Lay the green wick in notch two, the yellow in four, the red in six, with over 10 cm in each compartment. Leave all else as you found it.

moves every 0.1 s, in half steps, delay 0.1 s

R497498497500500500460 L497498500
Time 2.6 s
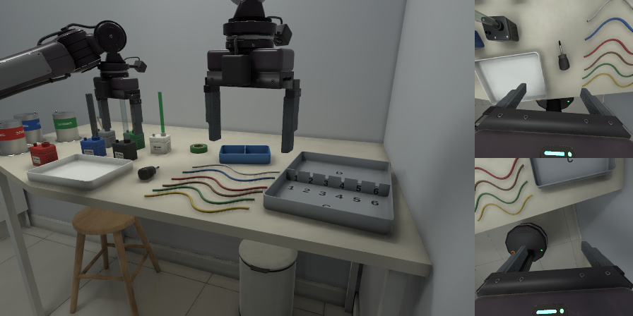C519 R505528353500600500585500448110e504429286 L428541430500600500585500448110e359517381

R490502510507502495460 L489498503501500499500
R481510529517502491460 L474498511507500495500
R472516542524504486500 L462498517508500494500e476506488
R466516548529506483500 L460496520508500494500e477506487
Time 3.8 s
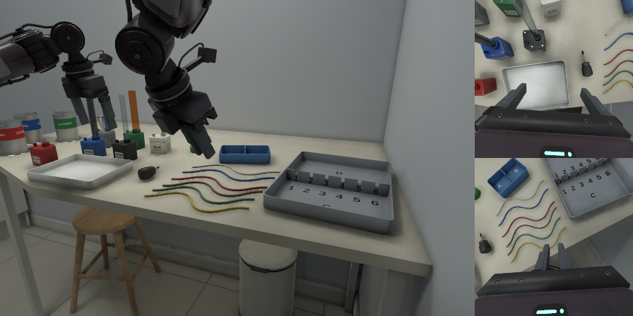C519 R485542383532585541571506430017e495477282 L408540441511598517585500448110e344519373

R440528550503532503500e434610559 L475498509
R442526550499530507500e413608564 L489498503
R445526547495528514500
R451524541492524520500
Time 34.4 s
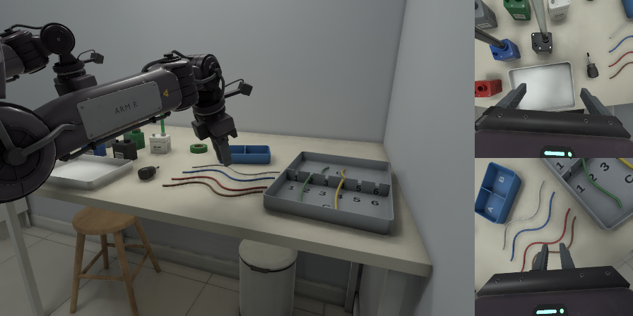C519 R492556414519594530547518413022e440519318 L404540443513597520585500447110e341519370

R418500541487524520500
R422500540485522519500
R426504538484522518500
R430514534482524516500
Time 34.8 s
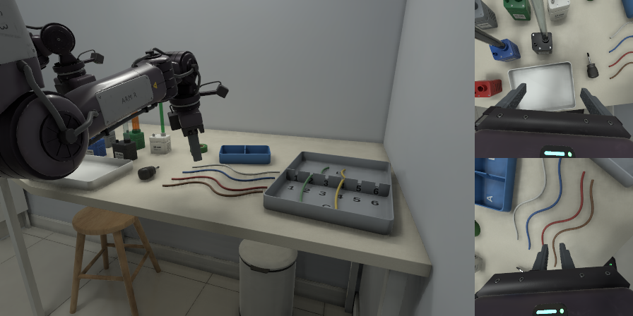C519 R474556424509598517527514405022e444518327 L404540443513597520585500447110e341519370

R440524529481524515500
R457530520483520512500
R474530511488514508500
R489518503493506505500
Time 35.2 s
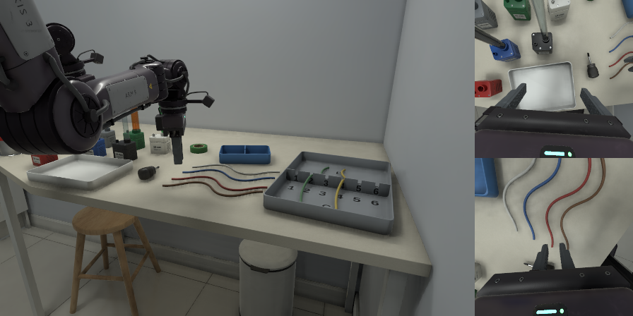C519 R462562430501600502510502400022e444515339 L404540443513597520585500447110e340519370

R497504500
hold
hold
hold
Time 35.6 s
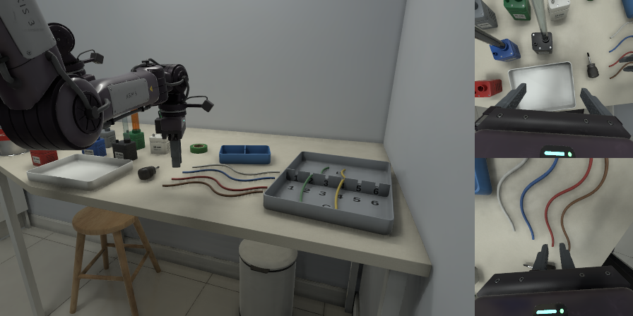C519 R462564430500600500508500400022e443514342 L404540443513597520585500447110e340519370

hold
R501500499
R503502497
hold
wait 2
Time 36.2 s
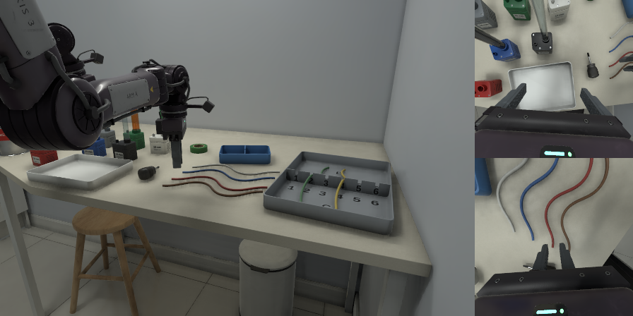C519 R462564430500600500508500400022e443514342 L404540443513597520585500447110e340519370

R499514501
R497532503
R497532503
R497526500
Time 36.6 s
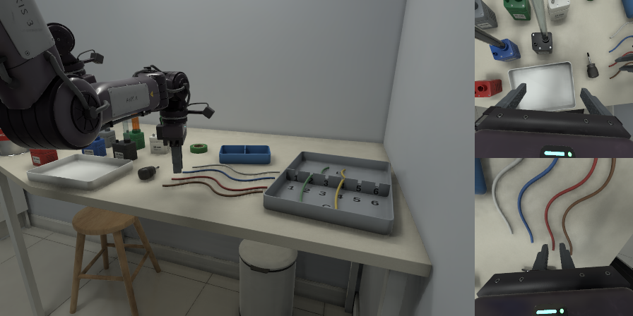C519 R462569430500600500508500400022e442514342 L404540443513597520585500447110e341519370

R499524499
R500522497
R500510497
hold
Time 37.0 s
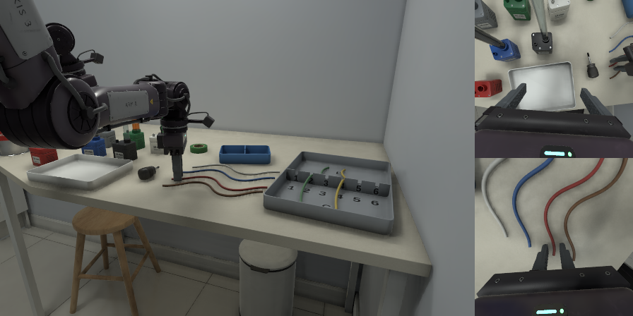C519 R462574431500600500508500400022e441514343 L404540443513597520585500447110e340519370

hold
R500500497499500499478
hold
R500498500
hold
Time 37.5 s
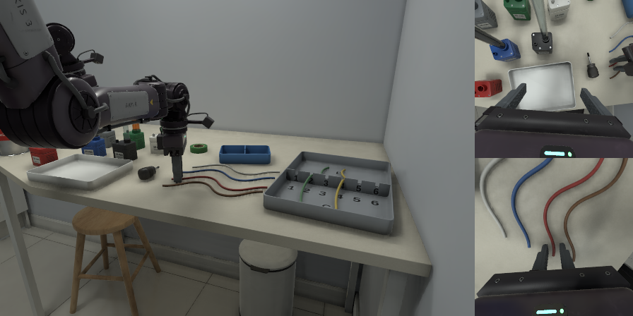C519 R462574431500600500508500400022e441514343 L404540443513597520585500447110e340519370

hold
hold
hold
R500498497
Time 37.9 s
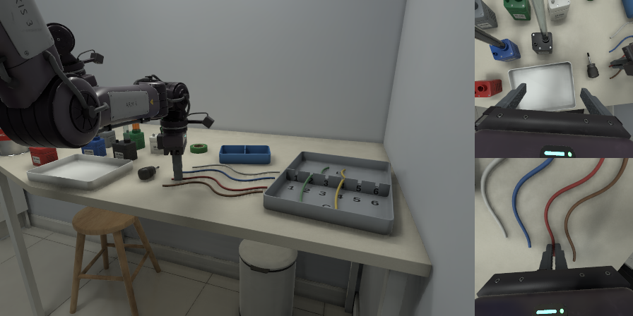C519 R462574431500600500508500400005e441514343 L404540443513597520585500447110e340519370

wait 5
R504488498501498499500
R510478495
R517468494503498497500
R522458494504496493500
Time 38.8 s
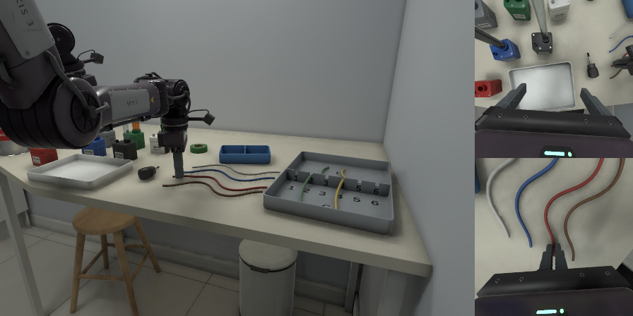C519 R463572431501600500509500400005e442514342 L404540443513597520585500447110e340519370

R532446492505492491500
R539438490505492488500
R549428488508490486500
R555418488508488483500
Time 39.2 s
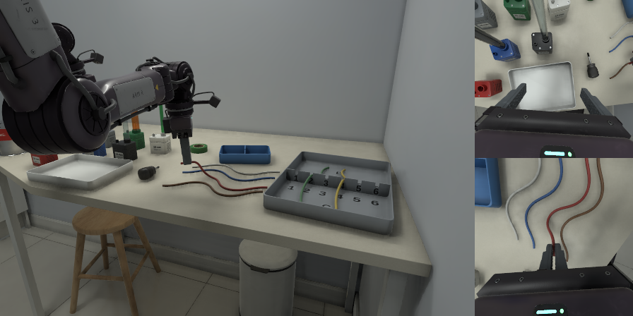C519 R470561429508600504514503401005e447515339 L404540443513597520585500447110e341519370

R560418485509488481500
R563420485511488480500
R565420486510486477500
R565418486510486477500
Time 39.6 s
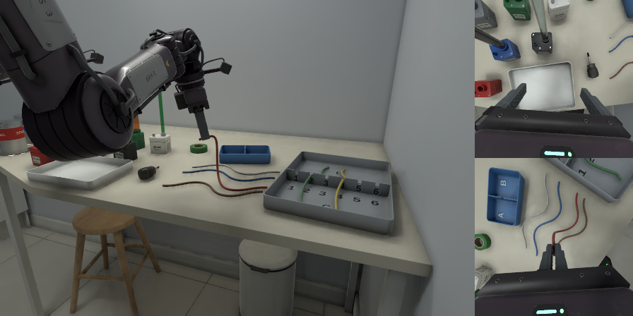C519 R483543426521597513524508403005e457514333 L404540443513597520585500447110e341519370

R566420485510486477500
R567420486510486477500
R566422488510486477500
R568422489510486477500
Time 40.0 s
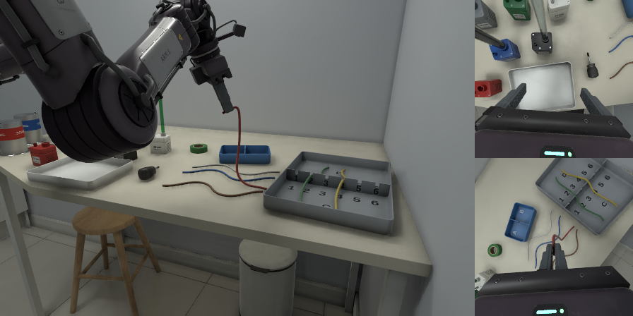C519 R498525424536590524537510408005e465513329 L404540443513597520585500447110e341519370

R570426492509486476500
R575432496508486477500
R578440499505486480500
R581450501502486483500
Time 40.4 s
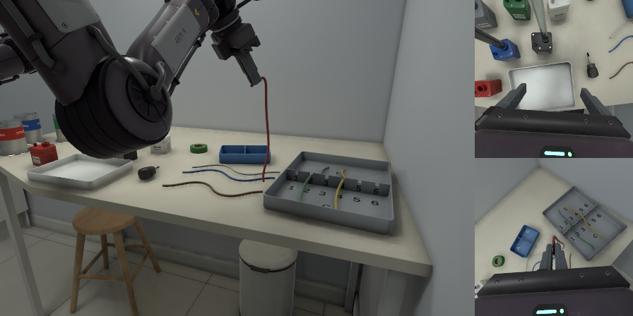C519 R515509422547581535549509413005e469511328 L404540443513597520585500447110e341519370

R585460505499486483500
R590468509499486483500
R592478512499486486500
R595486512497486489500
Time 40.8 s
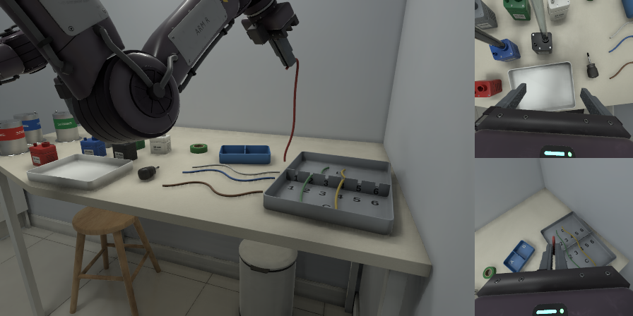C519 R534500424553574541559503419005e470509334 L404540443513597520585500447110e340519370

R595490512494486489500
R595494512495486490500
R595498512495486490500
R597498513494486492500
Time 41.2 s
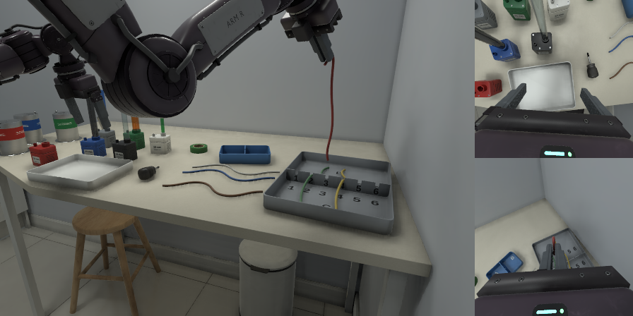C519 R556498427554572544567495426005e474503343 L404540443513597520585500447110e340519370

R597496513494488492500
R592498512495488490500
R584508510495488490500
R574518509495490493500
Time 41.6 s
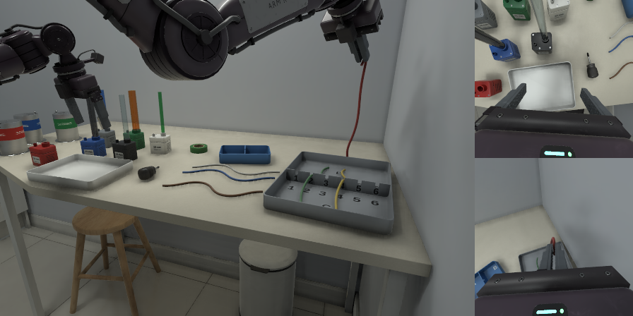C519 R578498431553571547574487434005e485491349 L404540443513597520585500447110e340519370

R560530506497492494500
R547538505497492494500
R534544502497494494500
R521544495
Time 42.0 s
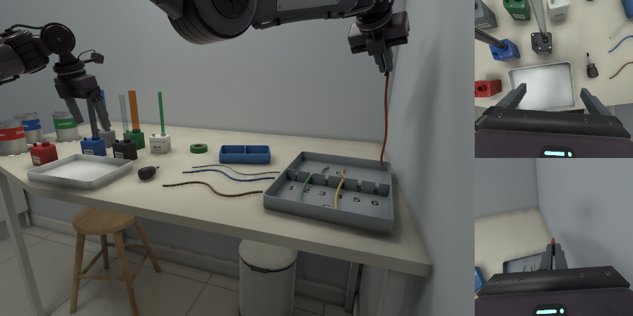C519 R593505433553570549579482441005e493480351 L404540443513597520585500447110e340519370

R498544473494500500500
R478540450492500503500
R468542438489500506500
R465544435486500506500
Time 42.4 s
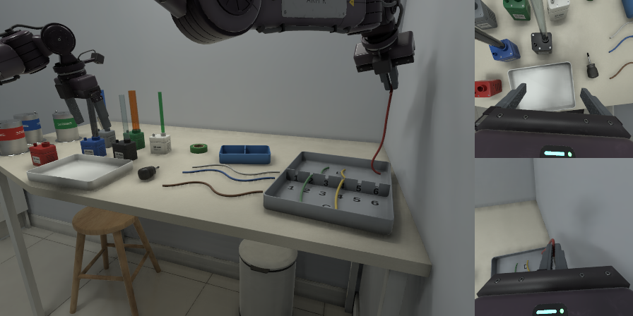C519 R594515428552572547579480442005e493483348 L404540443513597520585500447110e340519370

R463548431482500508500
R462554426476500511500
R460556425474500514500
R462554426474500514500
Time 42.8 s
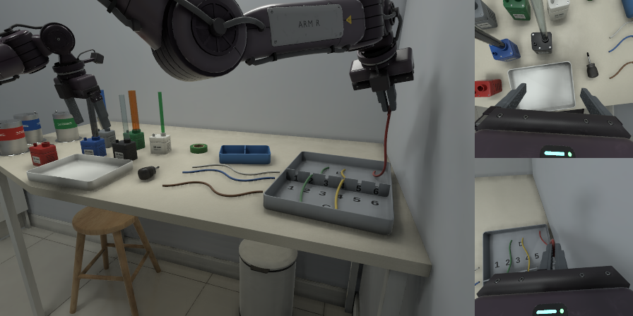C519 R587526413547580536581477446005e489493339 L404540442513597520585500447110e340519370

R468542438479500511500
R477530454485502508500
R486516476490500505500
R493502493496500502500
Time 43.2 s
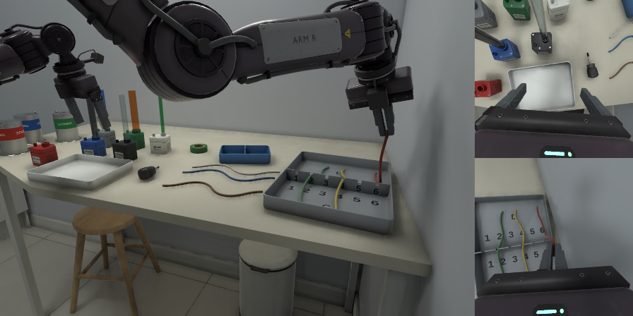C519 R580536399541588523582475449005e486498334 L404540442513597520585500447110e340519370

hold
hold
hold
hold
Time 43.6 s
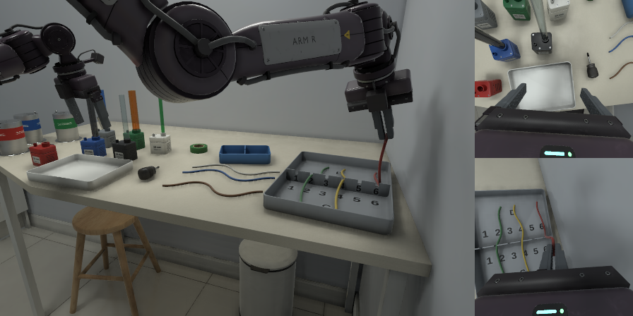C519 R580537398540589521583475450005e486498334 L404540443513597520585500447110e340519370

R496496499
R494496500
hold
hold
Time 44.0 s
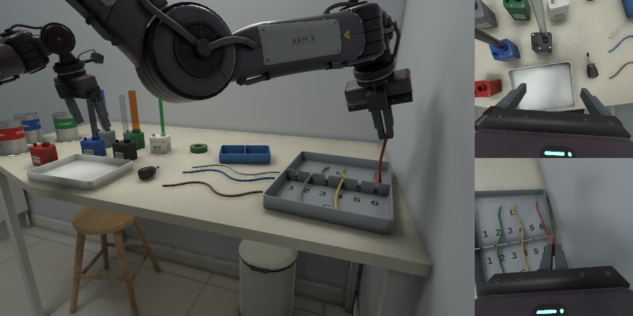C519 R580537398540589521583475450005e486498334 L404540442513597520585500447110e340519370

hold
R488506486499500504500
R478516474497498506500
R475522468496498507500
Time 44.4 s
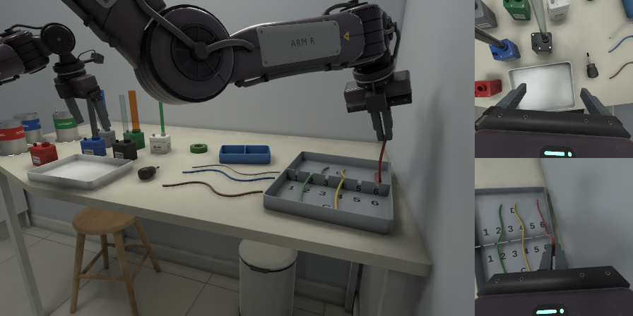C519 R578538397538590521583476450005e485498334 L404540443513597520585500447110e340519370

R477524465495498509500
R477530465493498507500
R479534467492500506500
R476542464490500507500
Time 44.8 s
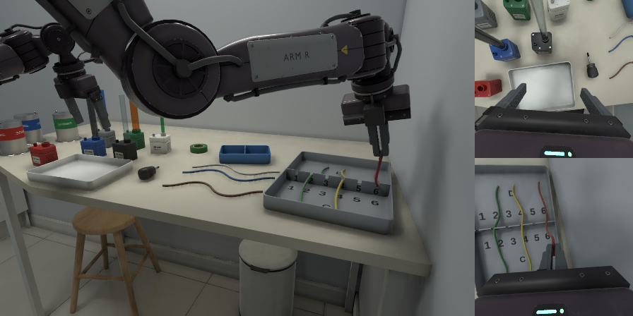C519 R574545389533593517585479452005e482502331 L404540442513597520585500447110e340519370

R473550461489500512500
R473560461489498512500
R475562463489498512500
R476562470489500512500
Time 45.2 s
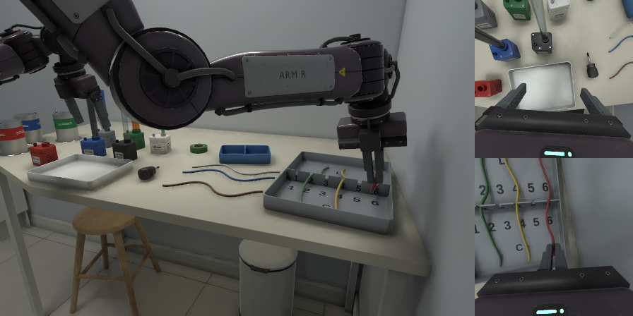C519 R569558381525596510587482455005e480504328 L404540443513597520585500447110e340519370

R481560477492500512500
R485550484495498509500
R488536489496498504513
R493516493
